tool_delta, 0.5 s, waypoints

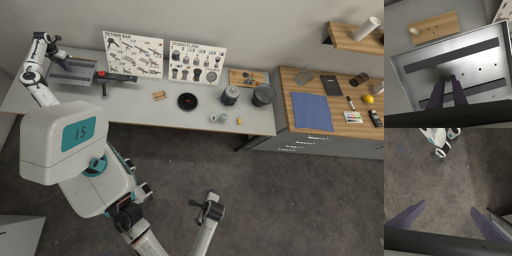R 175 965 -65, 0 100 0, 43 0 90, 128. L -735 1073 799, 0 100 0, 98 0 -20, 19. Base. Camera 1218, 12 93 35, 99 -12 0

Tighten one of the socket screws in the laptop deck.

L500500500500500498481 B500500500
